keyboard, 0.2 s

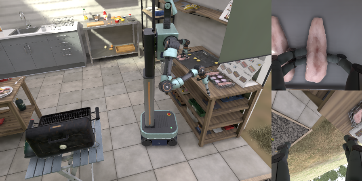R 614 909 1251, 57 82 -2, 48 -32 81, 126, tips 0 -75 146, 12 74 147, -12 74 147. L 602 1066 2167, 0 100 0, 30 0 -95, 42, tips 0 30 129, 12 -28 131, -12 -30 131. Base. Camera 1870, -3 58 81, 100 6 0

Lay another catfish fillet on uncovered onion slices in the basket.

L> r9 w1 x15 index 0 1 0
